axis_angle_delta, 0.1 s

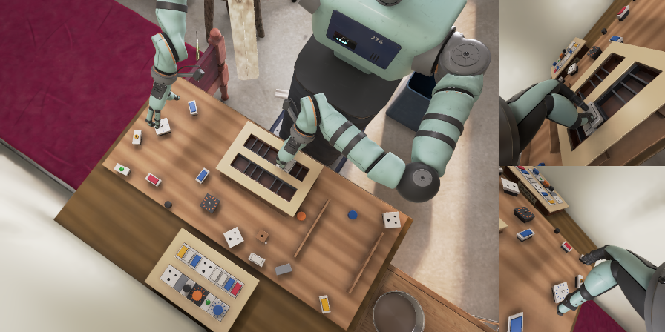R 508 -351 173, 0 0 -100, 100 0 0, 81, tips 13 -10 103, 18 89 104, 3 90 105. L 423 -12 99, 0 0 -100, -100 -1 0, 1, tips 13 -29 104, 14 -48 105, 5 -37 62. Base. Camera 708 57 1107, -20 -13 -97, -55 83 0

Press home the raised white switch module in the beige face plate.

right position: 0.0 0.0 0.0; thumb: 0.0 0.0 0.0; index: 0.0 0.0 0.0
left position: 0.0 0.1 0.0; rotation: 0.08 0.10 -0.99 0.4; gripper: 0.2; thumb: 0.0 0.0 0.1; index: 0.0 -0.3 0.1; middle: 0.1 0.0 0.0
base: 0.0 0.0 0.0
